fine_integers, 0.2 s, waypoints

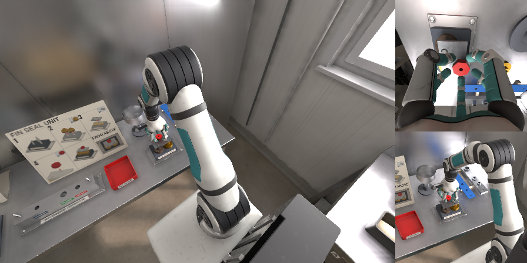R 571 -44 113, 0 0 -100, 55 -83 0, 46, tips 0 -31 147, 30 -10 147, 19 25 146, -18 25 147, -30 -10 147. Camera 2 139 831, 49 -40 -77, -63 -78 0
57123,-4433,11263,-30061,-9092,-3,4635,0,-3104,14673,2967,-1006,14672,1875,2527,14623,-1805,2522,14679,-2958,-973,14702

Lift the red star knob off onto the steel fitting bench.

57122,-4401,11299,-31351,-1960,10,4648,0,-3025,14648,3037,-1041,14579,1887,2533,14618,-1871,2548,14625,-3018,-963,14649
